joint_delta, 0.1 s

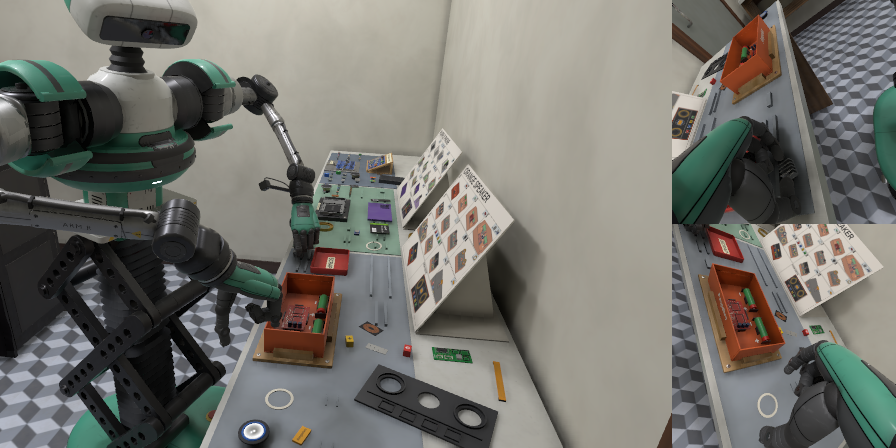R joints 92 69 -98 106 106 -47 -35, 475 -210 929, -1 1 -100, 47 88 1, 47, tips 15 5 124, 15 90 125, 6 43 74, -10 40 66, -21 39 60. L joints 88 101 -124 130 87 -26 -38, 283 278 808, 0 0 -100, -58 82 1, 12, tips 17 -28 106, 18 -66 108, 6 -44 74, -10 -40 66, -22 -40 59. Torso joints 278. Base. Camera 826 -699 1347, -38 85 -37, 90 42 5

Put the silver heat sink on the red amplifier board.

R500500500499500500500501t500500500i500500500m500500499r500500500l500500500 L501500500500500500500498t500498501i500503500m500500500r500500500l500500500 B500500500
